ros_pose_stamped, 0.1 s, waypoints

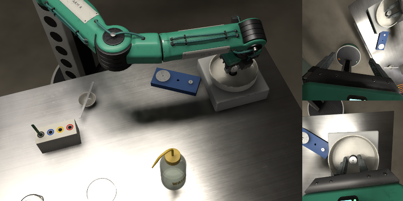R 717 -192 93, -19 17 -97, 67 74 0, 32. L 501 -10 317, 0 0 -100, 0 -100 0, 110. Camera 863 -990 1097, -28 48 -83, 91 42 -6
right_pose: {position: {x: 0.7167, y: -0.1916, z: 0.0927}, orientation: {x: -0.357, y: -0.925, z: -0.048, w: 0.121}}
right_gripper: {position: 0.0318}
left_pose: {position: {x: 0.5009, y: -0.0099, z: 0.3172}, orientation: {x: -1.000, y: 0.000, z: 0.001, w: 0.001}}
left_gripper: {position: 0.1100}

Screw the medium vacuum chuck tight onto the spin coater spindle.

right_pose: {position: {x: 0.7157, y: -0.1944, z: 0.0927}, orientation: {x: 0.114, y: -0.985, z: 0.014, w: 0.128}}
left_pose: {position: {x: 0.5008, y: -0.0097, z: 0.3171}, orientation: {x: -1.000, y: 0.001, z: 0.000, w: 0.001}}
